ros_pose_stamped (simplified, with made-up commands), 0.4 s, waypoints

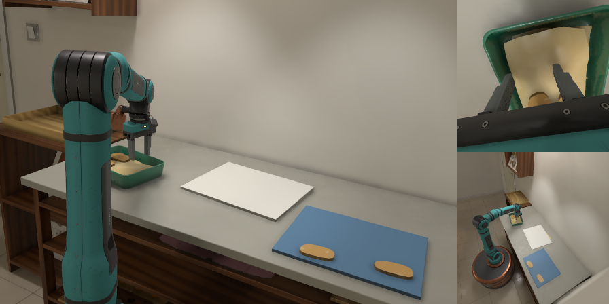R 585 230 82, 0 1 -100, -98 20 0, 61. Camera -574 -574 600, 87 35 -33, 40 -92 7
pose: {position: {x: 0.5849, y: 0.2301, z: 0.0820}, orientation: {x: -0.632, y: 0.775, z: 0.002, w: 0.003}}
gripper: {position: 0.0607}

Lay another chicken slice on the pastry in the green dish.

pose: {position: {x: 0.5514, y: 0.1146, z: 0.0811}, orientation: {x: -0.648, y: 0.761, z: -0.002, w: -0.001}}
gripper: {position: 0.0637}
